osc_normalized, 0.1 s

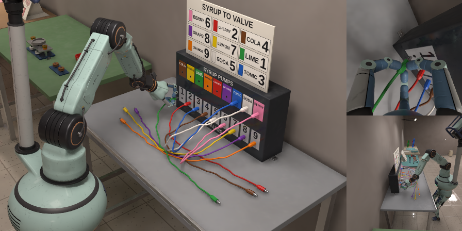R 625 243 75, 74 -2 -67, 31 -88 37, 13, tips 0 -16 132, 12 7 132, -13 8 133. Base. Camera -477 -1204 1101, 52 68 -52, 79 -61 0

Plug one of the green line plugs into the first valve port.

[0.012, -0.013, -0.003, -0.001, 0.010, 0.000, 1.00, 0.000, 0.000, 0.000, 0.000, 0.000, 0.000, 0.000, 0.000, 0.000, 0.000, 0.000, 0.000]
